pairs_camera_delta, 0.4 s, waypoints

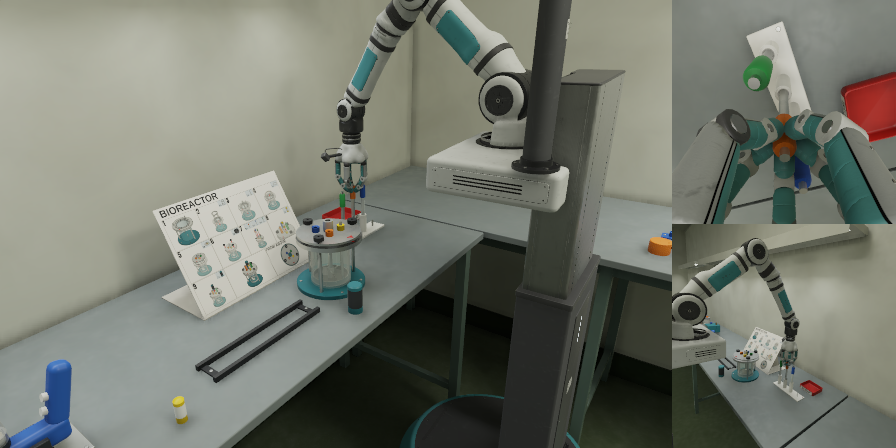R 54 -120 1575, 3 92 38, 39 -36 85, 13, tips 0 -14 146, 14 -5 146, 9 12 146, -8 12 146, -13 -5 146. Base. Camera 673, -4 -92 -38

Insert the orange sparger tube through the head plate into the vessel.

position x=-2 y=-54 z=-23 rotation rx=+0.1 ry=+0.2 rz=-0.5 grip=-13 thumb thumb_x=+0 thumb_y=+12 thumb_z=-7 index index_x=-18 index_y=+6 index_z=-12 middle middle_x=-11 middle_y=-15 middle_z=-11 ring ring_x=+11 ring_y=-15 ring_z=-11 little little_x=+17 little_y=+6 little_z=-11 | base forward=+0 left=+0 turn_left=+0.0
